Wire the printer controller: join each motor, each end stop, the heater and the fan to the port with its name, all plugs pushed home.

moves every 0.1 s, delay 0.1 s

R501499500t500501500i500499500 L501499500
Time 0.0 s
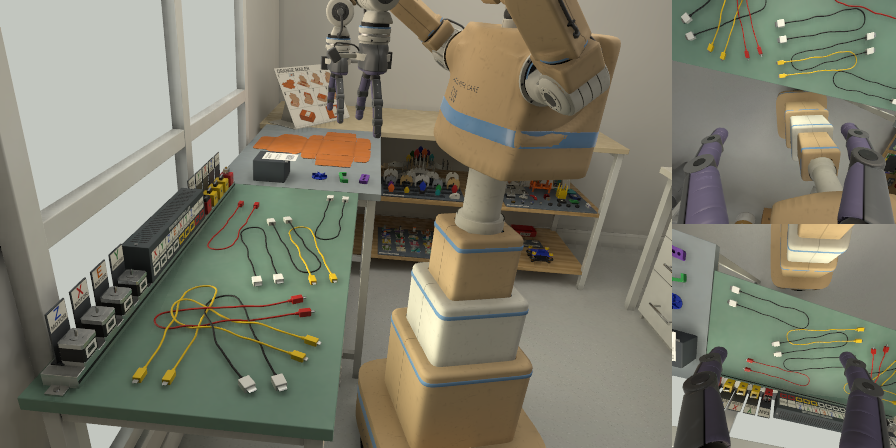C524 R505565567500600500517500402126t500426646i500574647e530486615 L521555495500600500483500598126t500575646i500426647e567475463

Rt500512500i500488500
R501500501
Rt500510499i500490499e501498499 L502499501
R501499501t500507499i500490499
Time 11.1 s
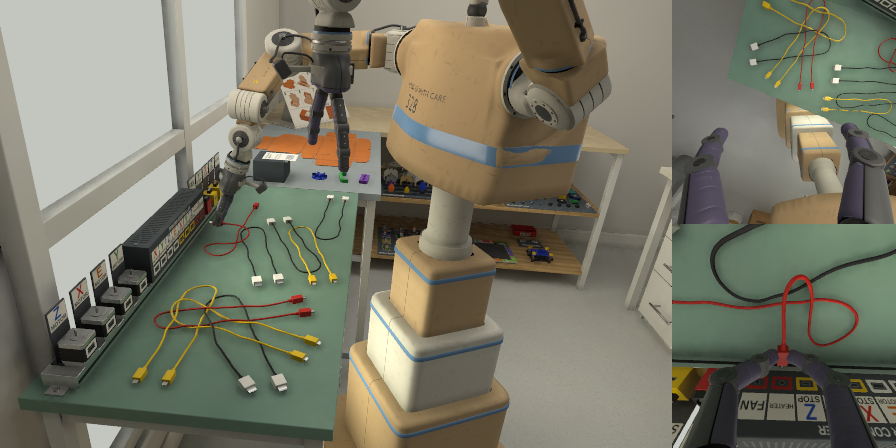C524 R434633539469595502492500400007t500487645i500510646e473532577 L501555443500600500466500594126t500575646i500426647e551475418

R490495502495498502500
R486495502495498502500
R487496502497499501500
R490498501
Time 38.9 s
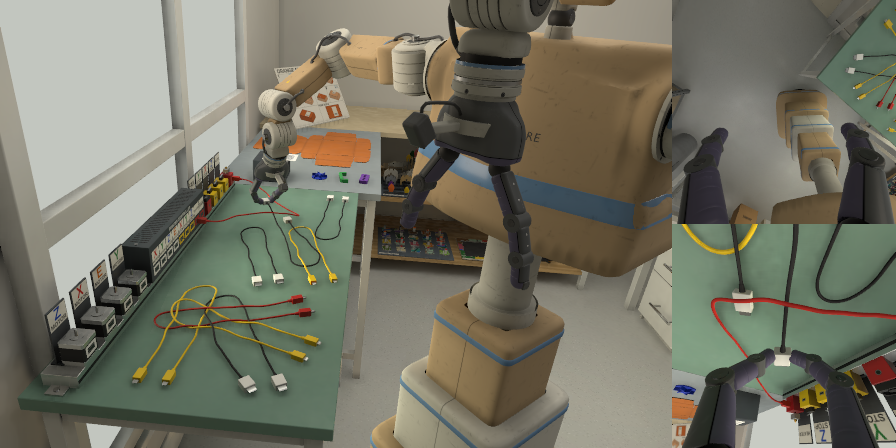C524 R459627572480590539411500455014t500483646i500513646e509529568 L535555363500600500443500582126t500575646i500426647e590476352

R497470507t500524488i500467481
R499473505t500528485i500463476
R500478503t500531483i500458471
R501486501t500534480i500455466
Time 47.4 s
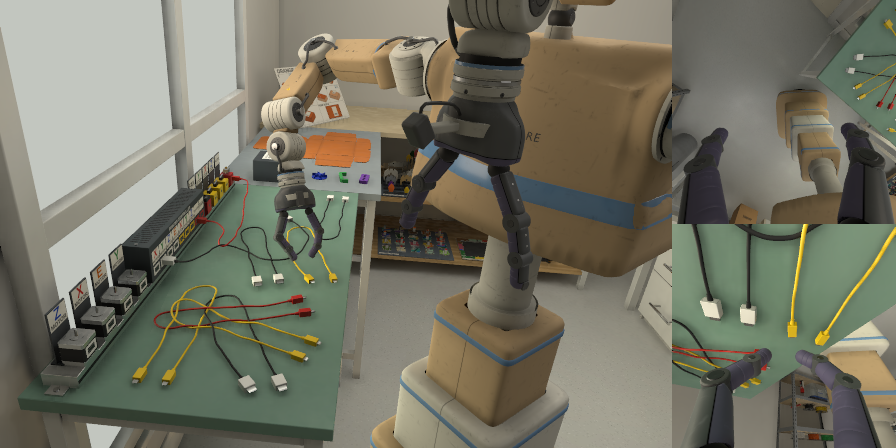C524 R492630492522590462587500550027t500478646i500521647e495534558 L535555363500600500443500582126t500575646i500426647e590475352

R503500500
hold
hold
R501506499501501500500
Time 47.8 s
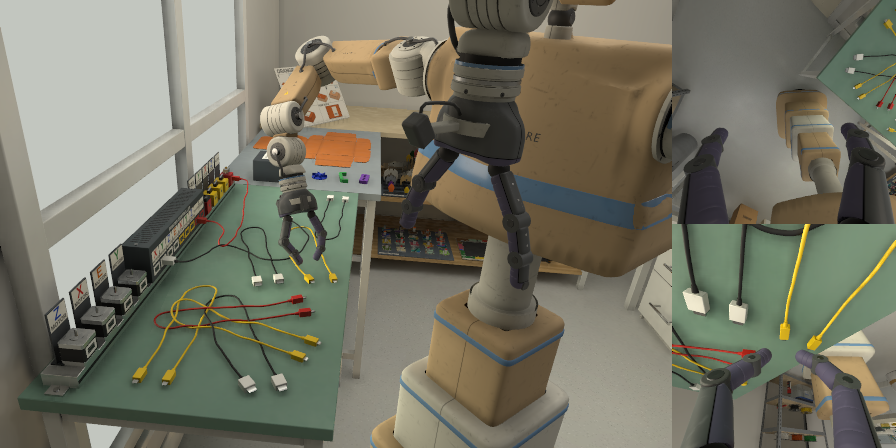C524 R493631492524590463584500554027t500478646i500521647e495534558 L535555363500600500443500582126t500575646i500426647e590475352

R501514499501502500500
R502521499500502500500
R502523500500502501500
R502518500
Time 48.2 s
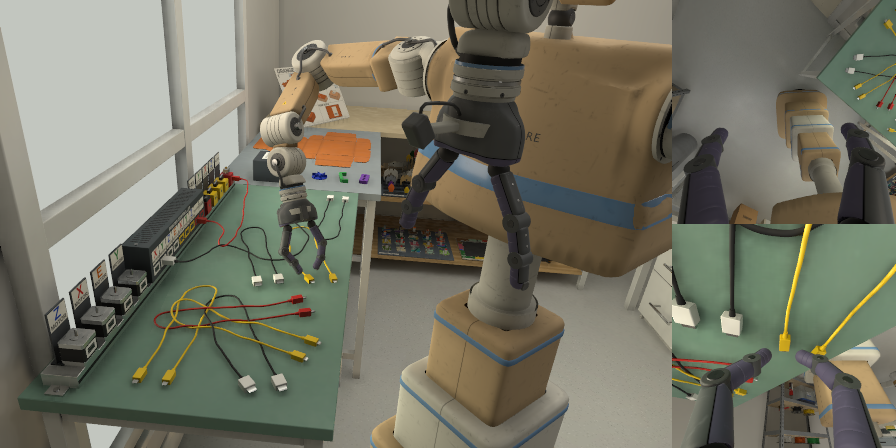C524 R493639492523590463586500552027t500478646i500521647e493538555 L535555363500600500443500582126t500575646i500426647e590475352

R501510500t500505500i500495500
hold
R501502500t500505500
Rt500505500i500495500
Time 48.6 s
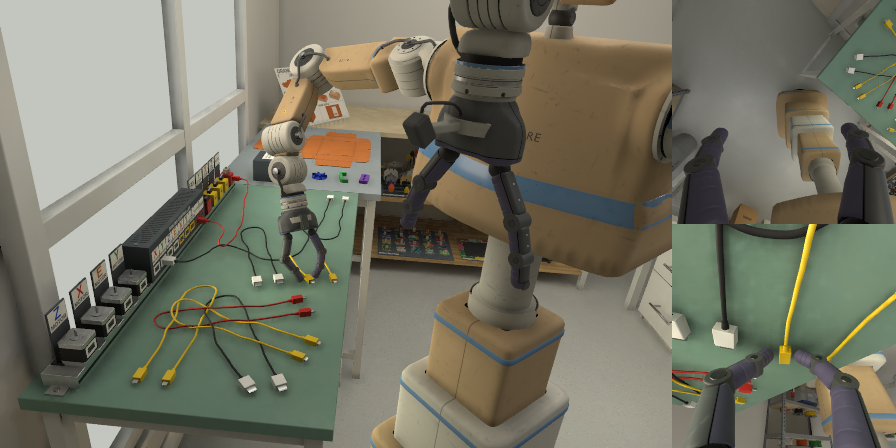C524 R493641492522590462586500551021t500481646i500519647e492539554 L535555363500600500443500582126t500575646i500426647e590475352

Rt500505500i500495500
R502502501t500506500i500495500
Rt500506500i500494500
Rt500506500i500495500
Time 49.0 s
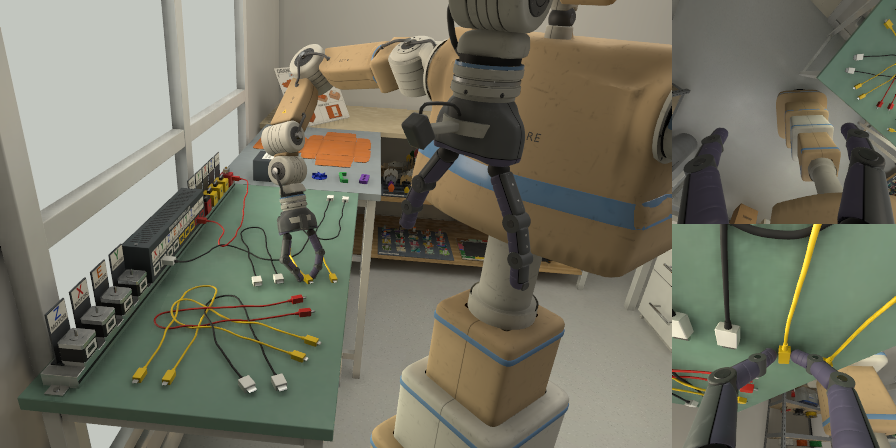C524 R492641491522590462586501551013t500484647i500514647e492539554 L535555363500600500443500582126t500575646i500426647e590475352

Rt500507499i500494500
Rt500509496i500489495
Rt500524487i500468481
Rt500536476i500454463
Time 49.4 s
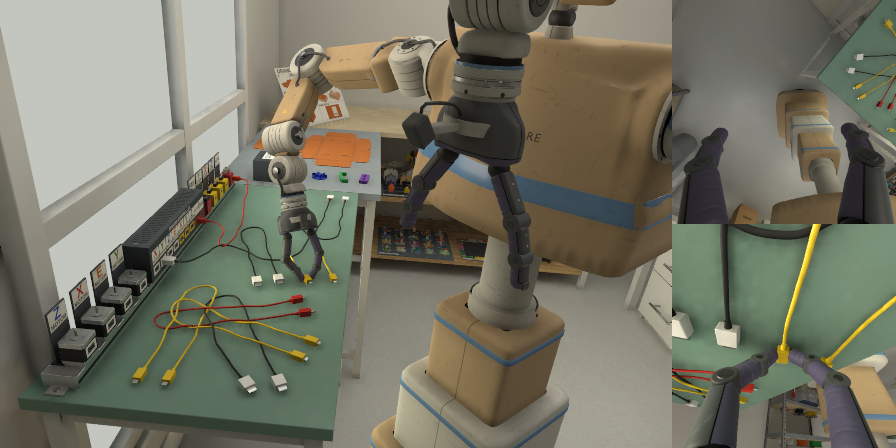C524 R492641491522590462586501551008t500486646i500511646e492539555 L535555363500600500443500582126t500575646i500426647e590475352

R503501501t500538473i500452458
R502497501501501499500t500537474
R501491502501503499500t500536475
R498479503500509500500t500534478i500453462
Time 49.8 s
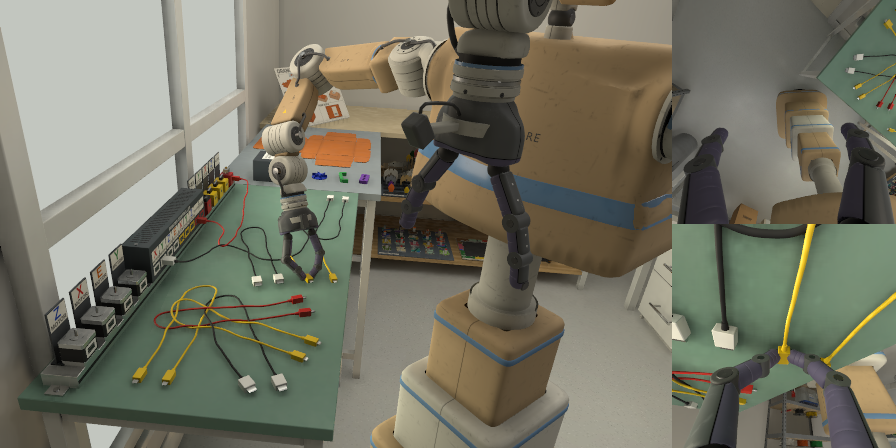C524 R493640492522590462587500549007t500488645i500511646e493538555 L535555363500600500443500582126t500575646i500426647e590475352

R494470506500516500500t500529483i500458470
R487467512500525500500t500524488i500465478
R479468518500533500500t500518492i500472485
R473474523500536500500t500522489i500469481
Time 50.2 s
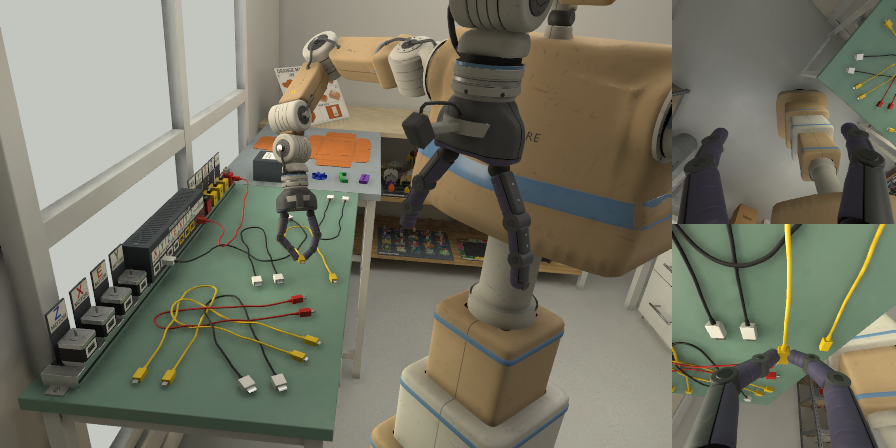C524 R486628497507590457599500516008t500487646i500511646e503529564 L535555363500600500443500582126t500575646i500426647e590475352

R468480526500538500500t500522489i500469482
R465485527499538500500t500519491i500474486
R465489527499537500500e515497507
R464493528500538501500
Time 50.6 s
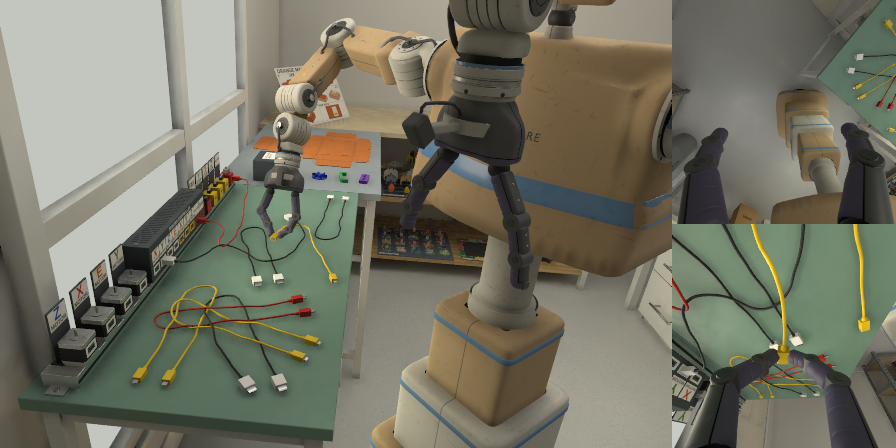C524 R470621508484590459592499462008t500487646i500511646e511524569 L535555363500600500443500582126t500575646i500426647e590476352

R464496528501538501500t500521490i500471483
R464498526501538500500
R463501526500538500500t500524487i500466479
R463506525500538501500t500528484i500462474
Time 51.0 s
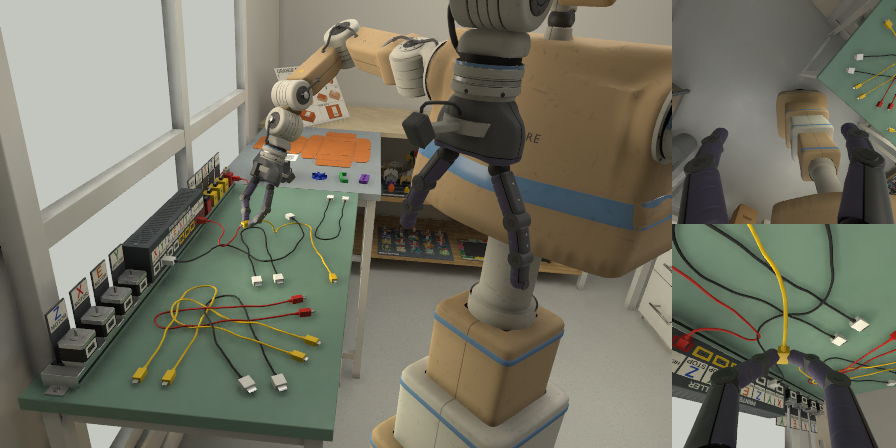C524 R453621519465590475558500418008t500487646i500511646e510525569 L535555363500600500443500582126t500575646i500426647e590476352

R463510524500538501500t500531481i500458469
R467515520501536500500t500534478i500454463
R471519516501534500500t500536475i500451458
R479517510501526501500
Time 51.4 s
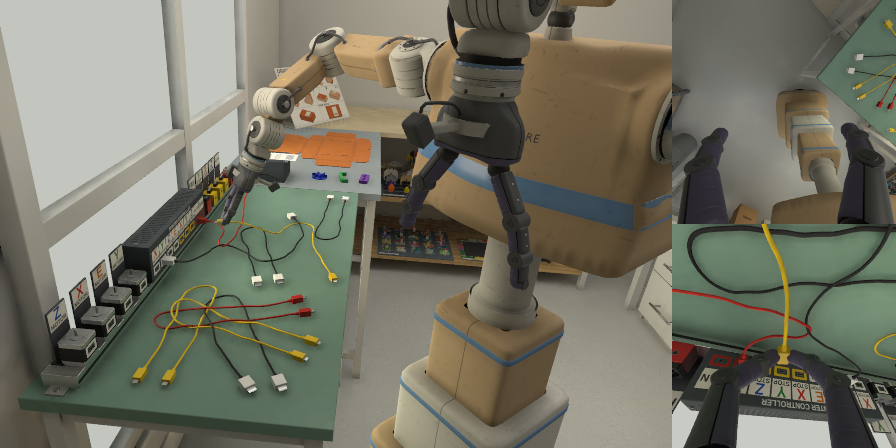C524 R437628528457590497507500400007t500488645i500511646e500531562 L535555363500600500443500582126t500575646i500426647e591476352

R489512505501517501500
R497506502t500534478i500453461
R500501500500503500500t500529483i500458469
Rt500524488i500464477
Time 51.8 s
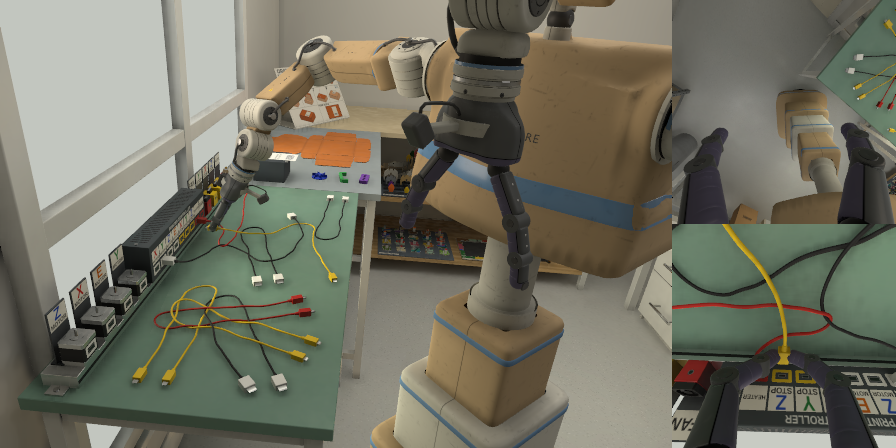C524 R434632530456590504491500400007t500488645i500511646e496534558 L535555363500600500443500582126t500575646i500426647e591476352

Rt500518492i500472484
R500498500t500517492i500473485
R494497502499497501500
R487496503497496502500
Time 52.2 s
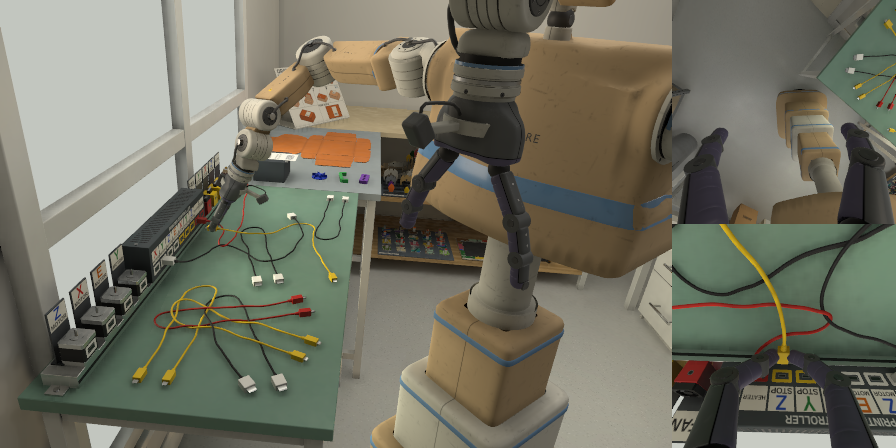C524 R432632530456590503493500400008t500487646i500511646e496534558 L535555363500600500443500582126t500575646i500426647e591476352

R485497503497497502500
R487498501
R492498500
R496497500
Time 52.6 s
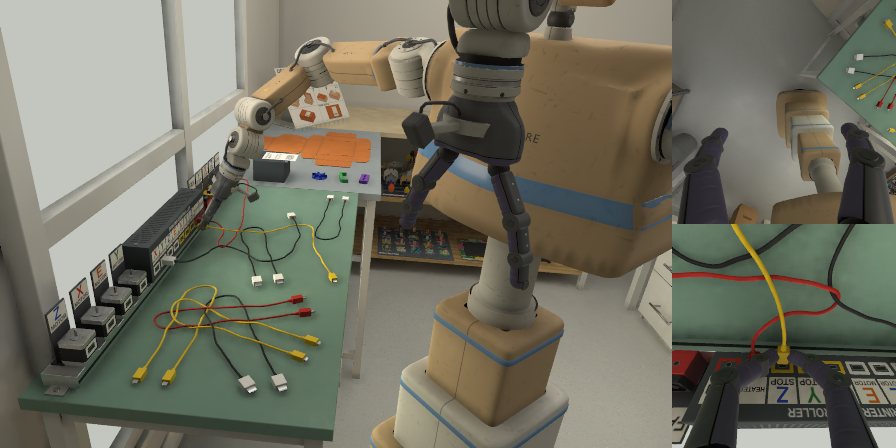C524 R426631531455589499495497400008t500487646i500511646e495535557 L535555363500600500443500582126t500575646i500426647e591476352

R498498500
R499498500
R499498500
R498498500
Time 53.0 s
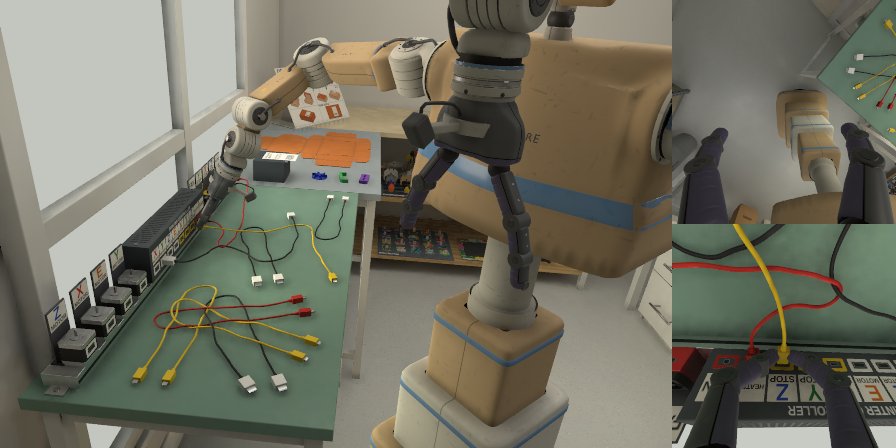C524 R425631531455589499495497400008t500487646i500511646e494535557 L535555363500600500443500582126t500575646i500426647e591476352

R497499500
R496499501t500520490i500471483
R495498501t500524487i500466478
R494498500t500528485i500461474
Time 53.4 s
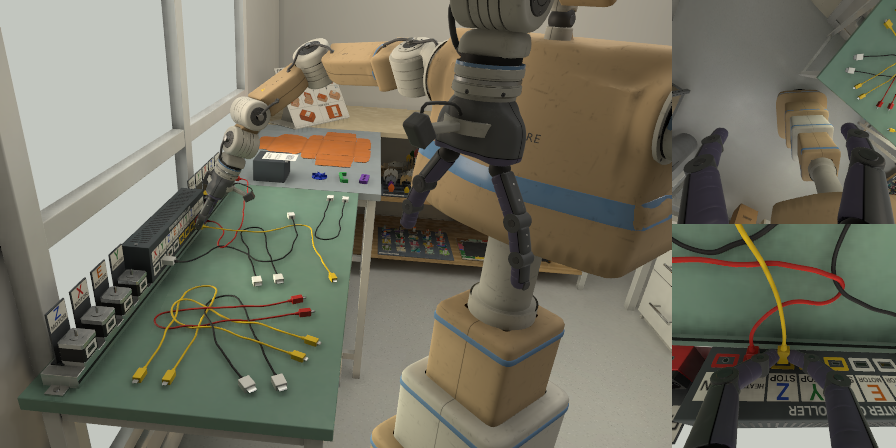C524 R424631531455589499496497400007t500487646i500511646e493535556 L535555363500600500443500582126t500575646i500426647e590476352

R493498500t500531482i500458469
R493498500t500534479i500454463
R492498500t500536475i500451457
R491498501
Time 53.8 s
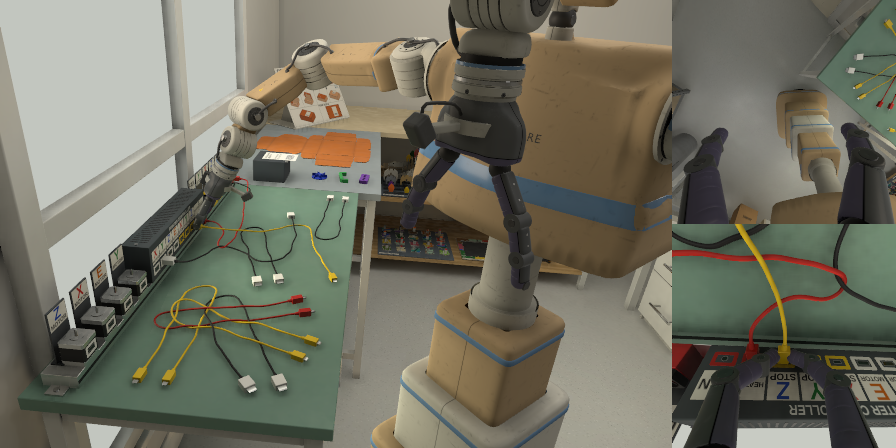C524 R423632531456590499496497400007t500488645i500511646e493536555 L536555363500600500443500582126t500575646i500426647e590476353

Rt500536475i500451459
R491497500
hold
hold
R497498500500500501500t500520490i500470484
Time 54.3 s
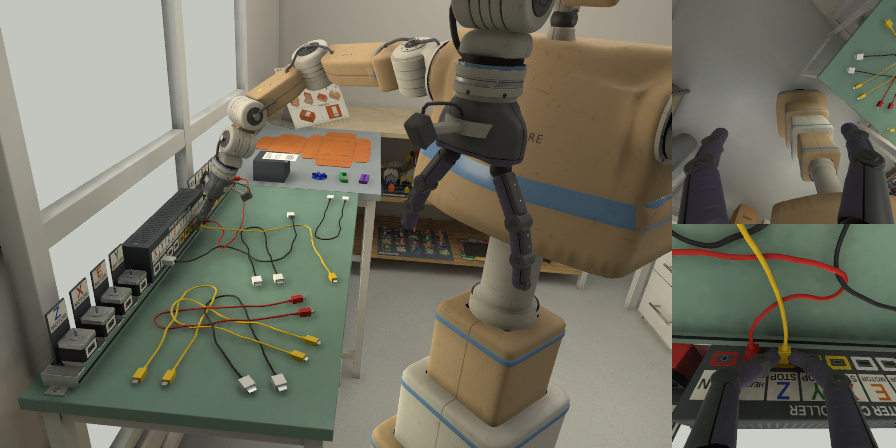C524 R423632531456590499496497400006t500488645i500511646e492536555 L536555363500600500443500582126t500575646i500426647e590476353

R501498500t500499500i500499500
R502498500t500498500i500502500
Rt500497500i500504500
R503495500501499500500t500497500
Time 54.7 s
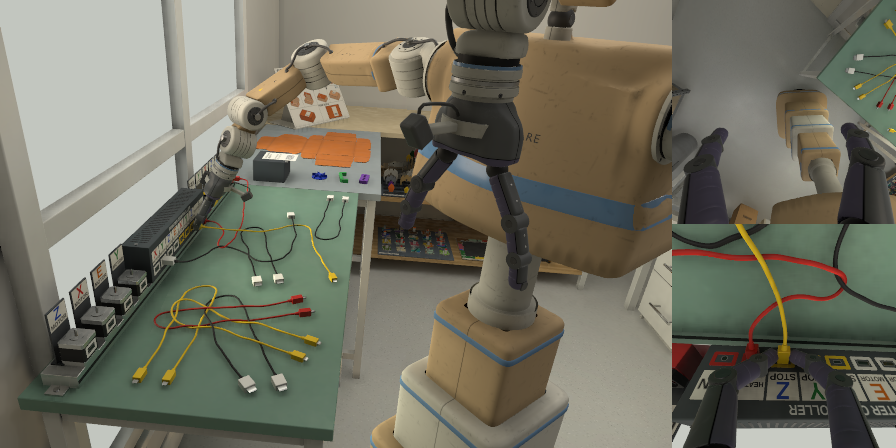C524 R423632531456590499496497400013t500485645i500514646e493536556 L535555363500600500443500582126t500575646i500426647e590476353

R506490499501498500500
R511483495500492500500t500499500i500502500
R515478491500485500500t500495500i500507500
R521479483500475500500t500493500i500508500
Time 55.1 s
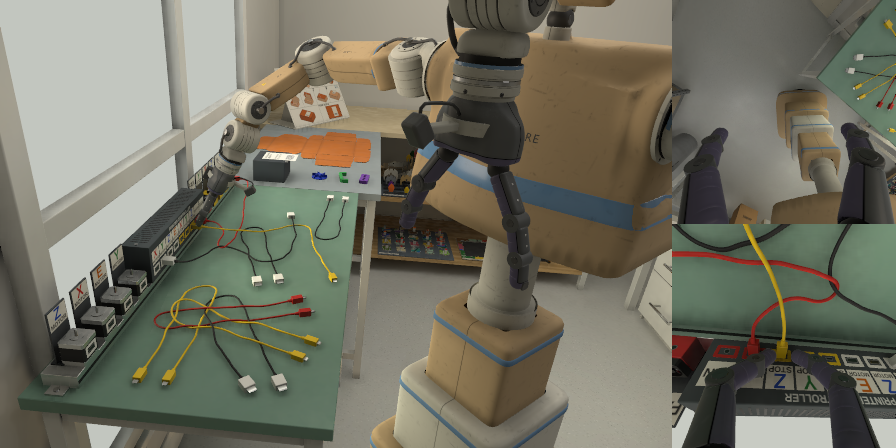C524 R427626529456590495508498400019t500482645i500518646e497532559 L535555363500600500443500582126t500575646i500426647e591476352

R526483476500468500500i500507500
R529488471500464500500
R528492469501463500500t500498500
R528496467501462500500
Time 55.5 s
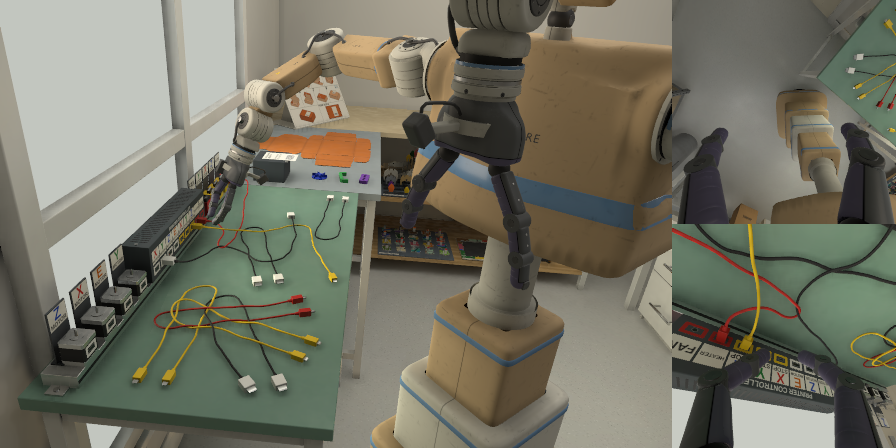C524 R438621518463590475554499416032t500476645i500524646e502529564 L535555363500600500443500582126t500575646i500426647e591476352

R529499466500462500500
R528502466500462500500
R527504467500463500500
R526506467500463500500
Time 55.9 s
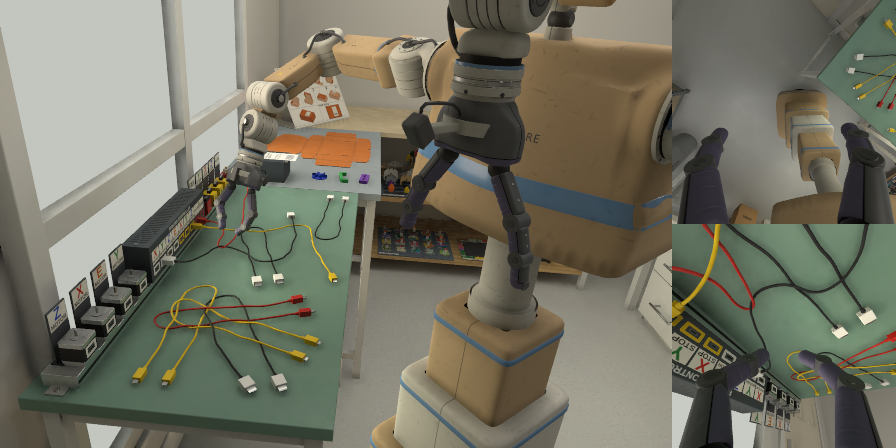C524 R451622504482590460591500458033t500475645i500524646e500530562 L535555363500600500443500582126t500575646i500426647e590476352

R526508467500463500500
R523511470500465500500e478512482
R521515473500467500500e476511478
R514513481500475501500
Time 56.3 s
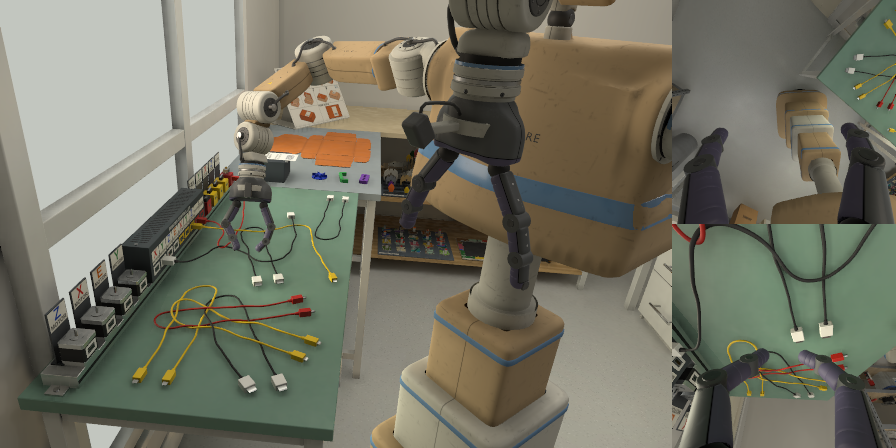C524 R462628491504590456600500509033t500475645i500524646e492534555 L535555363500600500443500582126t500575646i500426647e590475352

R509510489500483501500
R505504496500492500500
R502500499
hold
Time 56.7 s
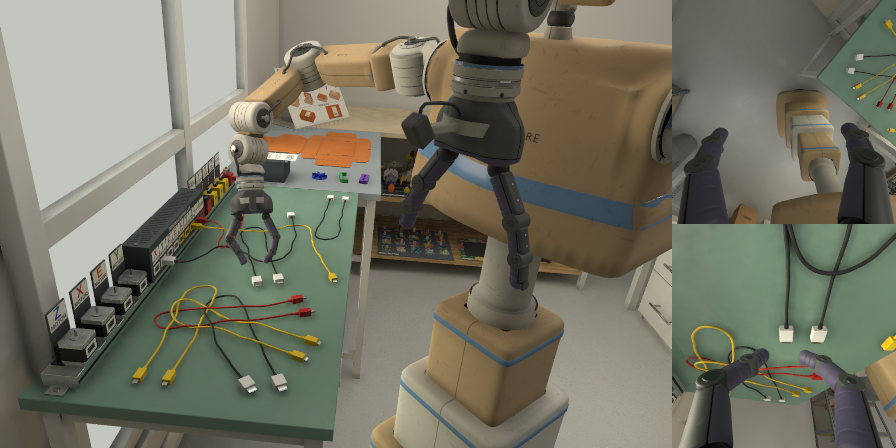C524 R464631488511590458597500525033t500475645i500524646e489536551 L535555363500600500443500582126t500575646i500426647e591475352

hold
R501506499500499500500
R502514498500498500500
R502521498500497500500
R502523499
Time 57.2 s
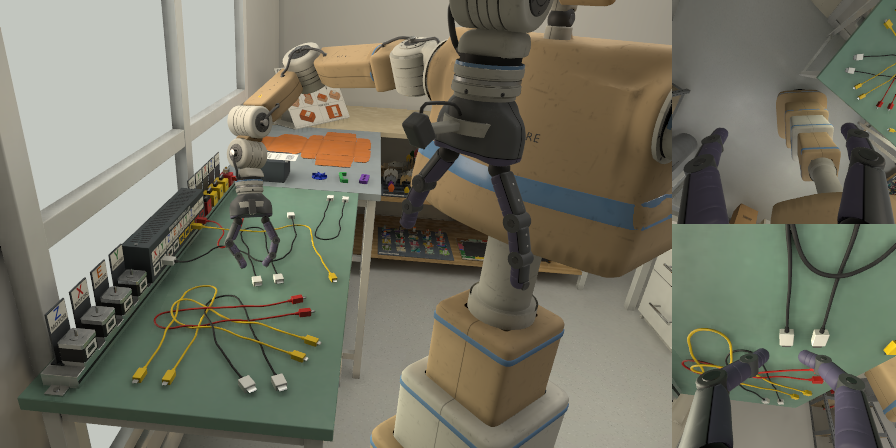C524 R464635488512590458596500527033t500475645i500524646e487539548 L535555363500600500443500582126t500575646i500426647e591476352

R502517500
R501510500t500504500i500496500
R501503500
Rt500503501
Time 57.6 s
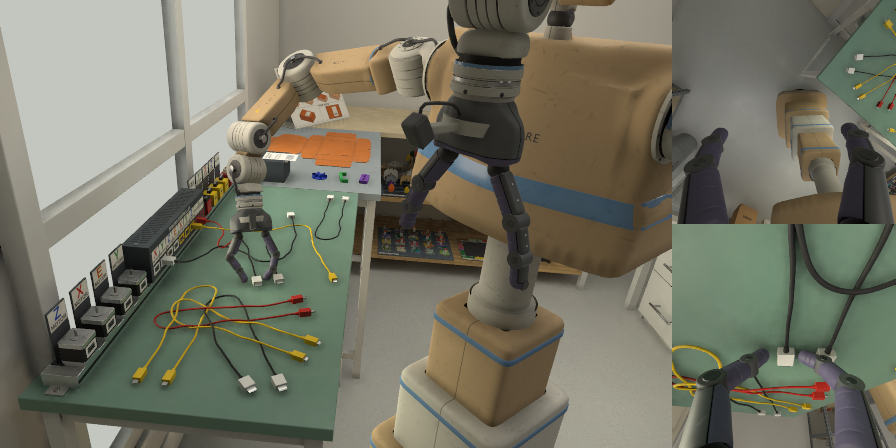C524 R464642488512590458596500528032t500476645i500525646e486541547 L535555363500600500443500582126t500575646i500426647e591475352

Rt500503500i500496500
Rt500504500i500495500
Rt500504500
hold
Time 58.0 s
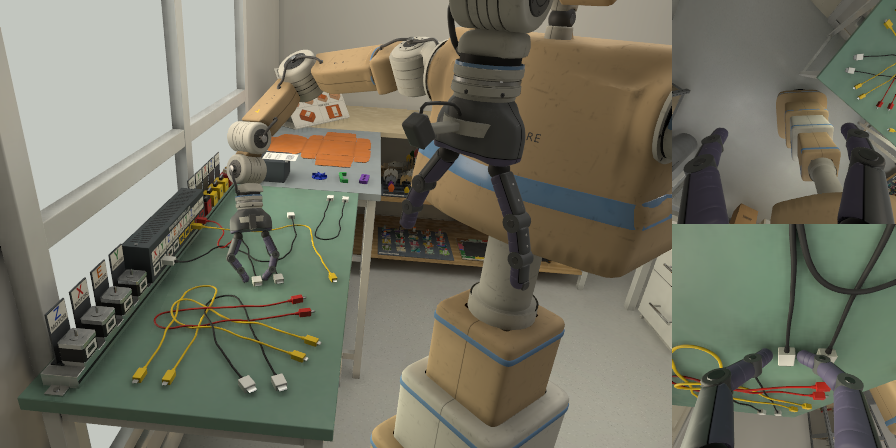C524 R464641487512590458596500528026t500480646i500522646e486541547 L535555363500600500443500582126t500575646i500426647e590476352

Rt500504500i500495500
Rt500504500
Rt500504500i500501500
Rt500505500
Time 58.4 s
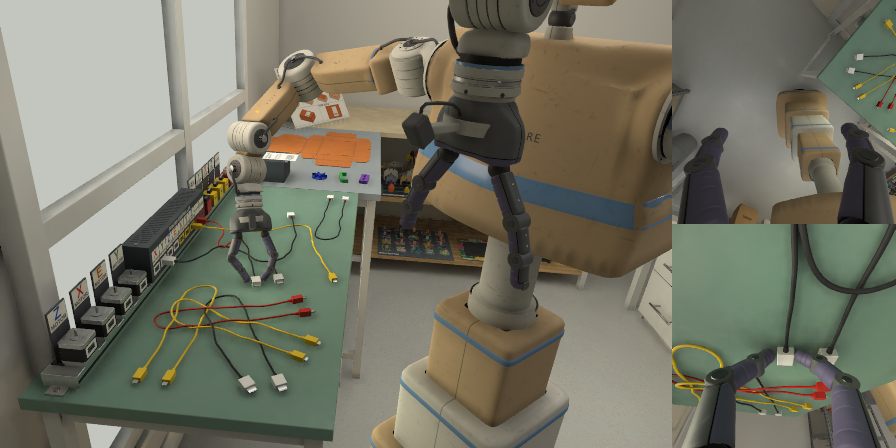C524 R464641487512590458596500528020t500483646i500519646e486541547 L535555363500600500443500582126t500575646i500426647e590476352

Rt500505500
Rt500505500
R504502501501499499500t500505500
Rt500506499
Rt500506499
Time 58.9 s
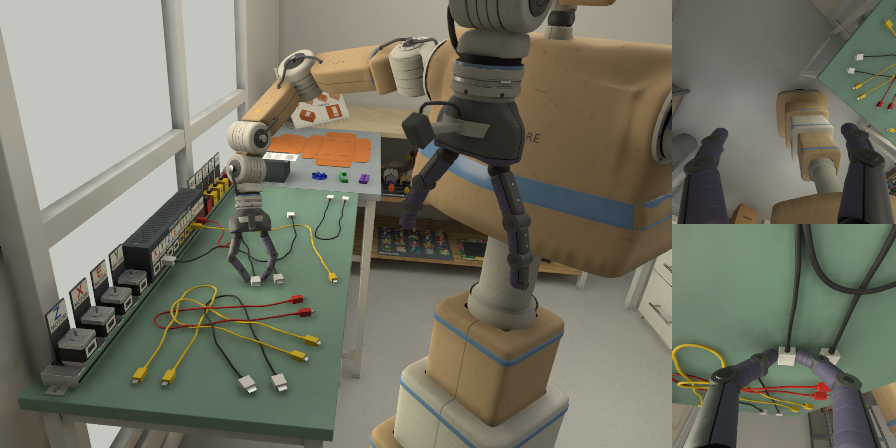C524 R463641487511590457596501528019t500486647i500521646e486541546 L535555363500600500443500582126t500575646i500426647e590476352

Rt500502499i500499500
Rt500515493i500477491
Rt500529483i500458477
Rt500537474i500449463
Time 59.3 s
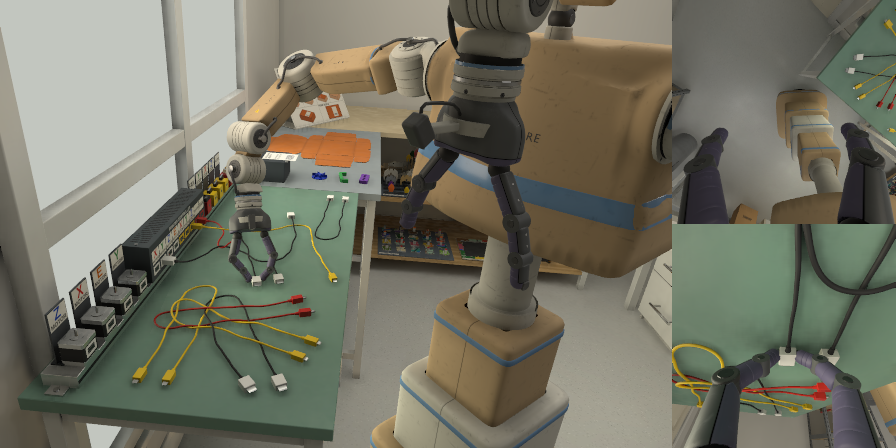C524 R464642487512590458596501528014t500489645i500519646e486541546 L535555363500600500443500582126t500575646i500426647e590476352

R504501501
R504497501
R503491501501503500500
R500481499500510500500t500533478i500452467
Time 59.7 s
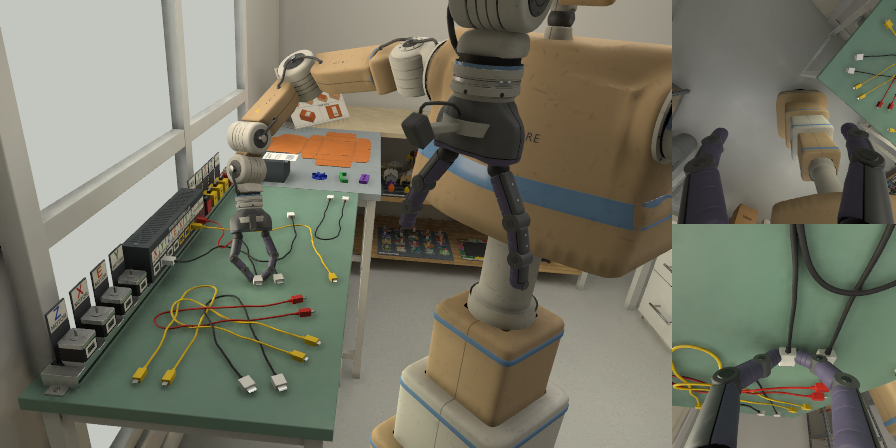C524 R464641488511590458596500527013t500490645i500519645e487541547 L535555363500600500443500582126t500575646i500426647e590476352

R499472498500517500500t500529483i500458475
R496469496500526500500t500523488i500465482
R491468495500534500500t500518492i500473488
R484472493500537500500t500517492i500474489
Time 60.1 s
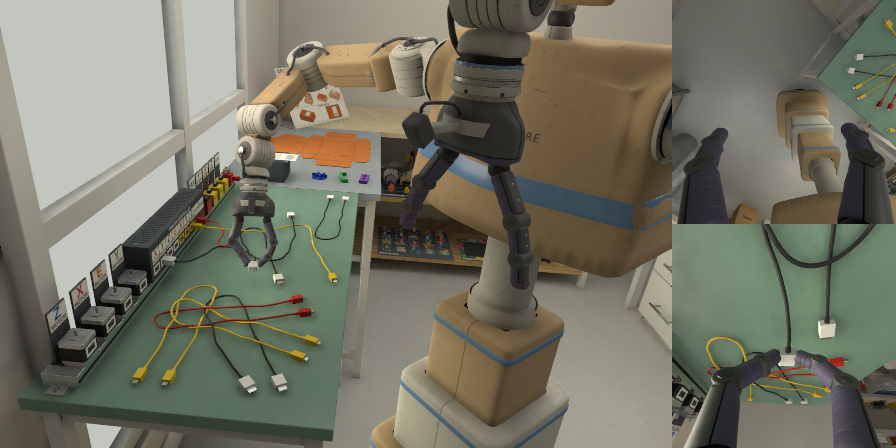C524 R461629486495590457600500490014t500489645i500519646e492535554 L535555363500600500443500582126t500575646i500426647e591476352

R479477491499538500500
R475483489499539500500t500522489i500469485
R473488488500538500500
R471494488500539500500t500520490i500472486
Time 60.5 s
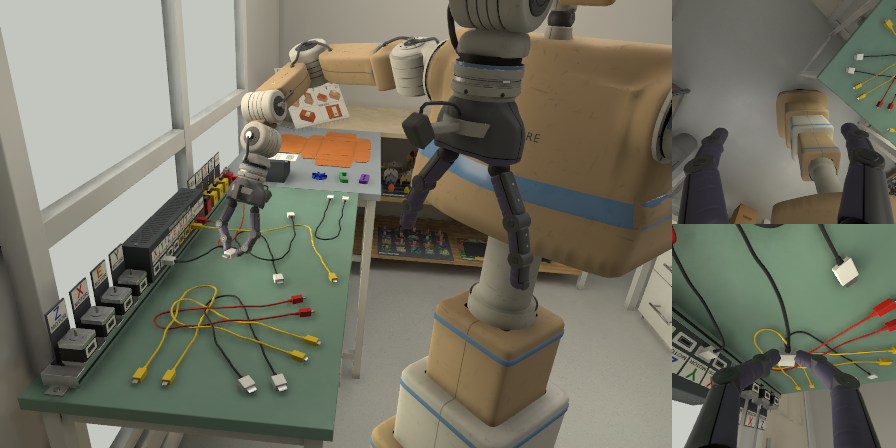C524 R450621482473590466579500439014t500489645i500519646e489536552 L535555363500600500443500582126t500575646i500426647e590476352

R470499488500539500500t500523487i500466482e475508469
R471506490500539500500t500527485i500461478e474511461
R472511491501539501500t500530481i500457473e474512456
R477517493501537500500t500533478i500453468
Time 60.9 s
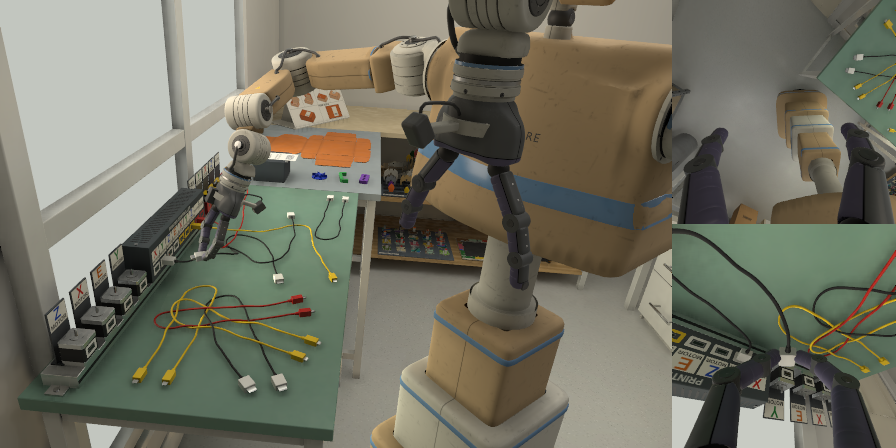C524 R437624478459590486533500406013t500489645i500519646e480540536 L535555363500600500443500582126t500575646i500426647e590475352

R481519495500534500500t500536475i500450463
R488517497500527501500
R494511499501518501500t500535476
R498505500501509500500t500533478i500452466
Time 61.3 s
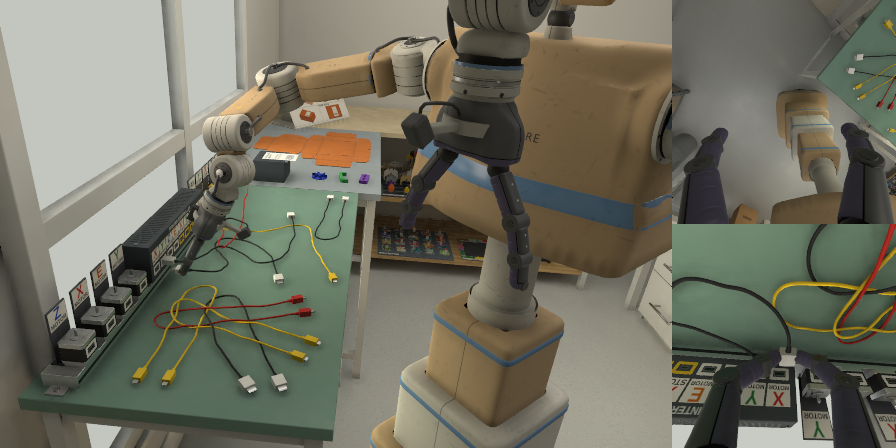C524 R430631476456590503494500400013t500490645i500519646e476546522 L535555363500600500443500582126t500575646i500426647e591475352

R501501500t500528483i500458474
R502499500t500523488i500464481
Rt500517492i500472487
R501498500i500474488
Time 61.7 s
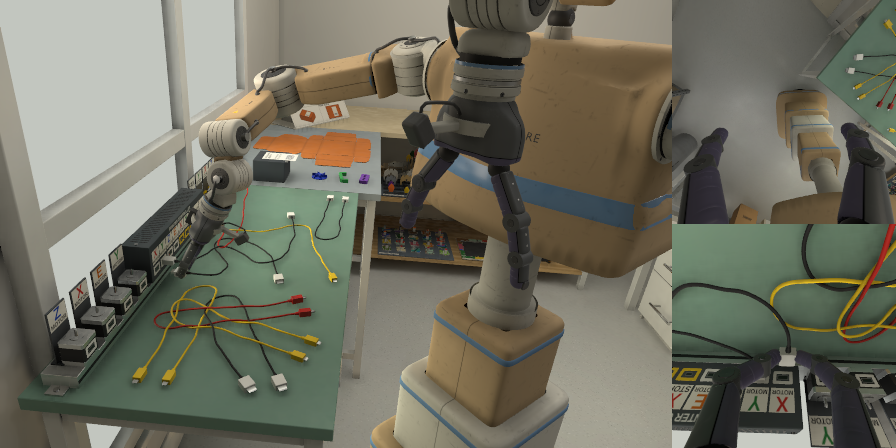C524 R430632476456590504491500400014t500489645i500519646e475546520 L535555363500600500443500582126t500575646i500426647e591475352

R498498501499499501500
R494497503
R492497505499498501500
R492496504498498501500
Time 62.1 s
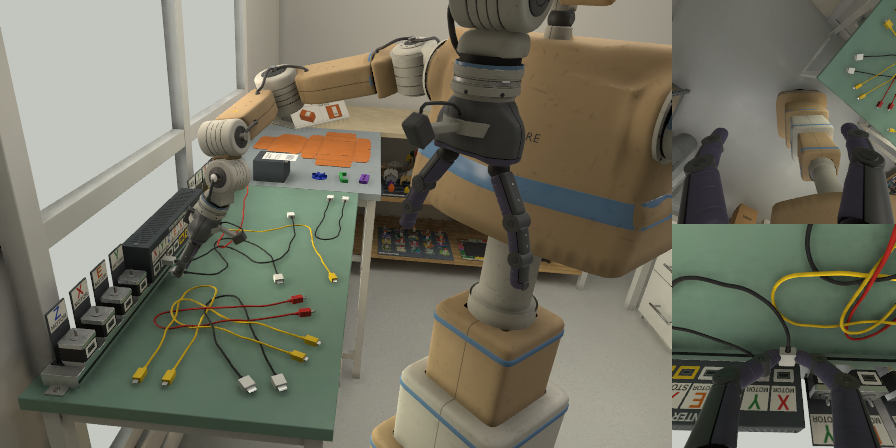C524 R427632477455589503493499400014t500489646i500519646e476546522 L535555363500600500443500582126t500575646i500426647e591475352

R491497503
R490498502
R493498500
R497498500
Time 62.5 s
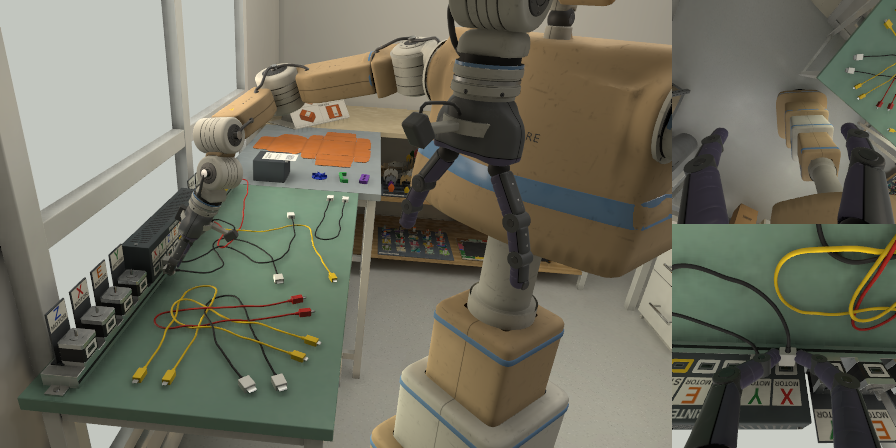C524 R423632478455589501494498400014t500489646i500519646e476545522 L535555363500600500443500582126t500575646i500426647e591475352

R498498500
R499498500
R499498500
R498498501
